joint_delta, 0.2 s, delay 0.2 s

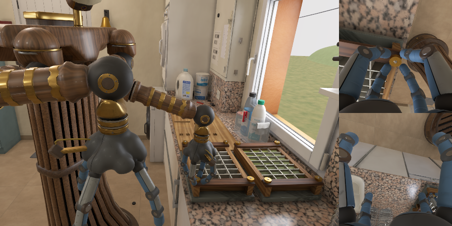R joints 74 96 -81 106 98 -97 -57, 616 -469 324, 0 0 -100, 0 100 0, 195, tips 0 -110 179, 109 0 179, 0 109 179, -109 0 179. L joints -67 94 107 95 -92 -72 62, 664 -22 113, 0 0 -100, -3 -100 0, 36, tips 0 28 179, 28 0 179, 0 -28 179, -27 0 179. Torso joints 427. Base. Camera 895 -788 697, -41 84 -35, 89 45 4

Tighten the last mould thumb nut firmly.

R501496495502495504501500r500500500 L499492500499508502944500t500501501i500500500m500500500r500500500 T506 B500500500
